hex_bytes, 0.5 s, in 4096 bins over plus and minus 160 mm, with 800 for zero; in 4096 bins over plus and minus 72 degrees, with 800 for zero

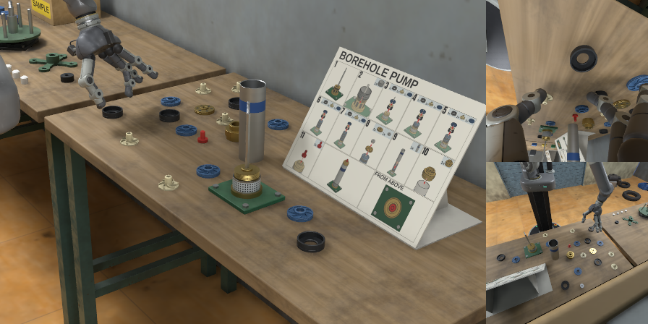R -314 728 1877, 33 91 -25, 60 1 80, 75, tips 0 -50 176, 30 125 157, 0 48 178, -30 125 157. Base. Camera 806, 1 44 90, 100 -2 0

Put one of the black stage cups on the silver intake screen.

A5795885C800800800812800800800800800800800800800800800800800800800
